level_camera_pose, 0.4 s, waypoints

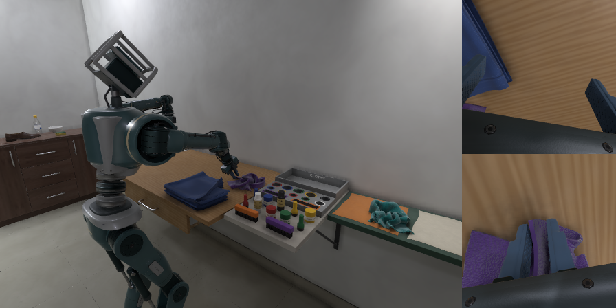R 22 553 1385, 36 86 37, 60 -51 61, 18. L -368 304 1401, 0 100 0, -25 0 97, 110. Base. Camera 1403, 0 29 96, 100 1 0
R505638596536586537560449561018 L408576600500600500475500597110 B500500500

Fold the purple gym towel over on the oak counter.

R506640597535586537560449561008
